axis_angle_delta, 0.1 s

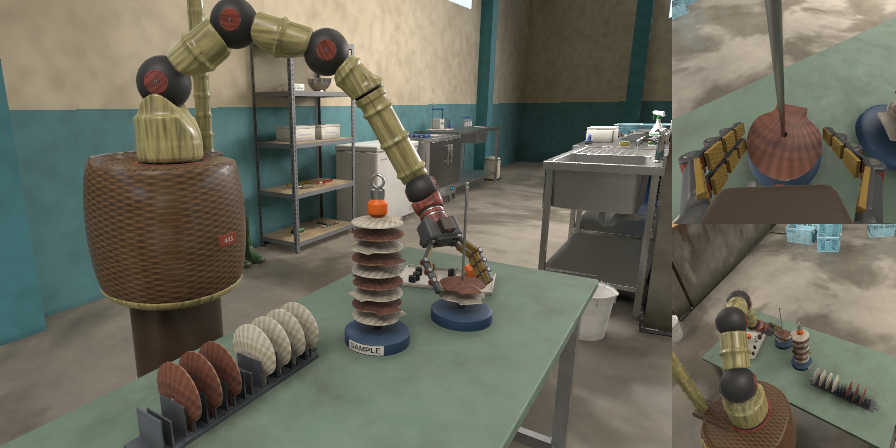R 739 186 82, 53 -46 -71, -65 -76 1, 117. Base. Camera 986 -879 490, -46 85 -24, 88 47 -2

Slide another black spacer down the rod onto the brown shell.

position: -1.7 1.5 1.3
base: 0.0 0.0 0.0
